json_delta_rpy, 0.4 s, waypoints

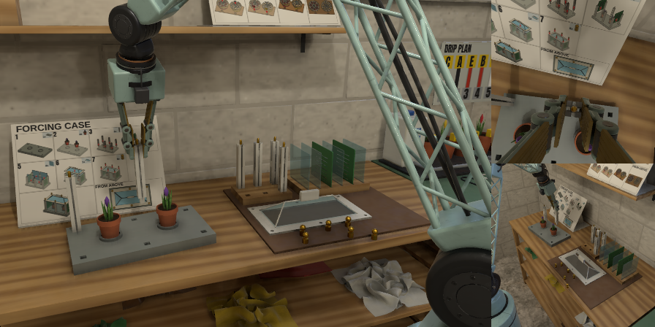R 851 -131 233, 27 -20 -94, -57 -82 1, 21. Camera 74 658 550, 47 -83 -32, -87 -49 1

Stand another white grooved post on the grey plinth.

{"arm": {"position": {"x": 13.2, "y": 19.7, "z": -34.5}, "rotation": {"roll": 0.7, "pitch": -0.7, "yaw": 0.6}, "grip": 0.00}}
